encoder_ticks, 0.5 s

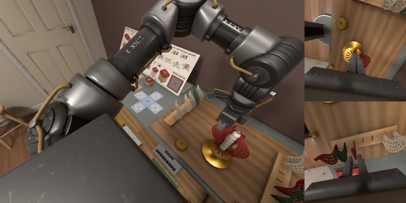R joints 116 32 -126 111 -63 13 -102, 499 -256 134, 0 0 -100, 100 -4 0, 16. L joints 117 6 -110 105 -67 22 96, 472 49 190, 0 0 -100, 100 -3 0, 1. Torso joints 757. Base. Camera 105 58 593, 48 50 -72, 72 -69 0
3370,2409,619,3313,1334,2201,887,16,3379,2117,794,3241,1287,2294,3145,1,757,0,0,2048

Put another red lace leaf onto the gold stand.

3331,2415,636,3306,1326,2170,881,16,3361,2117,785,3241,1296,2276,3142,0,757,0,0,2048
